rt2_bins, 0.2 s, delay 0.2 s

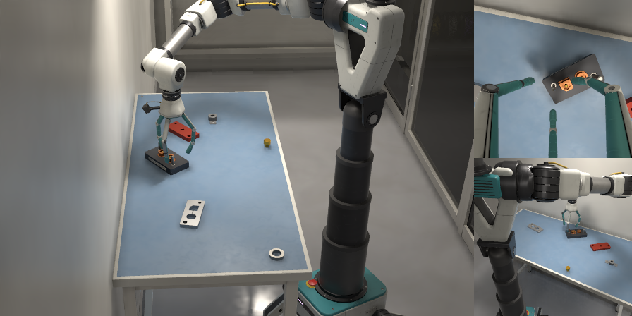R 500 -342 922, 2 0 -100, -70 -72 -1, 90, tips 0 -52 200, 45 26 200, -44 25 200. Base. Camera 1282 1504 2113, -42 -75 -52, -88 48 1

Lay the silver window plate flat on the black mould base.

0 132 145 136 123 113 154 124 128 128 128 128 128 128 128 128 128 128 128 128
